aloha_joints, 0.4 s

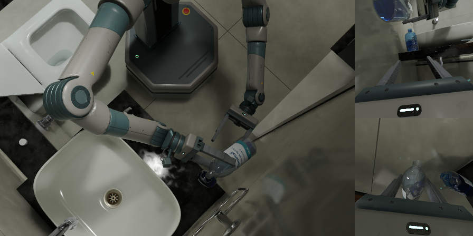R joints -42 122 0 119 -61 -42 54, 668 -395 1049, 90 37 -20, -5 -38 -93, 77. L joints 36 -7 -57 47 -25 41 -129, 624 -311 829, 21 -96 21, -98 -21 0, 90. Torso joints 700. Camera 589 -563 2257, -12 13 -98, 70 71 1
[0.634, -0.129, -0.991, 0.828, -0.443, 0.711, -2.244, 0.70, -0.724, 2.134, -0.005, 2.075, -1.066, -0.733, 0.943, 0.60, 0.700]

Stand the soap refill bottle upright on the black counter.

[0.634, -0.129, -0.991, 0.828, -0.442, 0.709, -2.242, 0.70, -0.424, 2.196, -0.195, 1.993, -1.273, -0.486, 1.008, 0.52, 0.700]
